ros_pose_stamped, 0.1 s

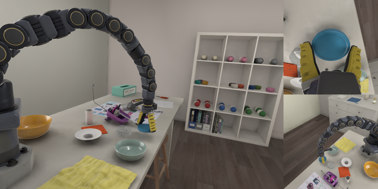R 494 0 794, 1 0 -100, 8 -100 0, 64. Camera 89 -551 1081, 55 81 -22, 84 -55 7
pose: {position: {x: 0.4943, y: -0.0005, z: 0.7940}, orientation: {x: -0.999, y: -0.039, z: -0.003, w: 0.000}}
gripper: {position: 0.0641}

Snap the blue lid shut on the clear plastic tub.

pose: {position: {x: 0.4903, y: 0.0007, z: 0.8000}, orientation: {x: -0.999, y: -0.044, z: -0.007, w: -0.002}}
gripper: {position: 0.0553}
